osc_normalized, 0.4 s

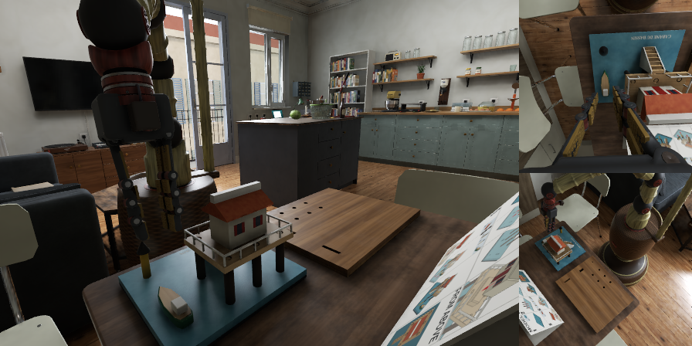R 625 -192 904, 18 2 -98, -13 99 0, 31. Camera 1006 -272 1062, -79 56 -25, 58 81 -3

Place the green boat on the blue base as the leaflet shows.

[-0.146, -0.016, 0.195, 0.000, 0.000, 0.000, 0.53]
